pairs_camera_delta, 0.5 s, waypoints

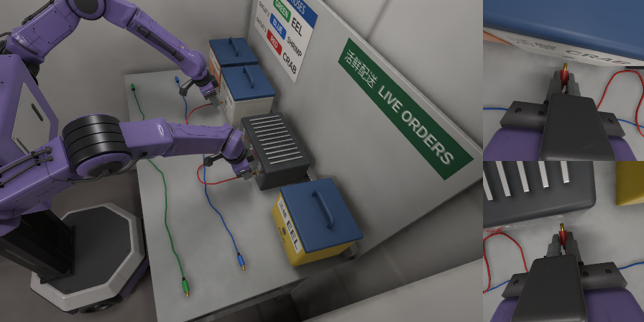R 16 41 889, 27 47 84, 32 78 -54, 15. L -108 -246 1089, 29 46 84, 32 78 -53, 14. Base. Camera 797, 12 -59 -80

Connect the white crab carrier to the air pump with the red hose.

R: position x=+28 y=-7 z=+9 rotation rx=+0.1 ry=+0.1 rz=-0.1 grip=-14 | L: position x=+29 y=-4 z=+8 rotation rx=-0.1 ry=+0.2 rz=-0.1 grip=-14
